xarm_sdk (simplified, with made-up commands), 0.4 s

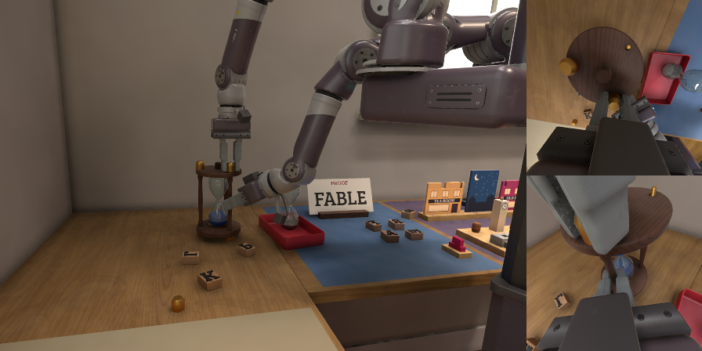R 476 249 105, 79 36 -50, 41 -91 0, 12. L 475 249 209, 0 0 -100, -36 -93 0, 23. Base. Camera -255 704 365, 77 -60 -21, -61 -79 3
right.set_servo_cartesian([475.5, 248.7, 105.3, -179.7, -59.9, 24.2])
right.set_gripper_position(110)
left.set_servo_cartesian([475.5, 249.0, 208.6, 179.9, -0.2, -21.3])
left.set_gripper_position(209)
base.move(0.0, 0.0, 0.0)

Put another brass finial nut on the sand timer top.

right.set_servo_cartesian([476.4, 248.9, 104.6, -179.5, -59.9, 24.1])
right.set_gripper_position(0)
left.set_servo_cartesian([475.8, 249.2, 207.4, 180.4, -0.1, -77.3])
left.set_gripper_position(183)
base.move(-0.2, 0.0, 0.0)
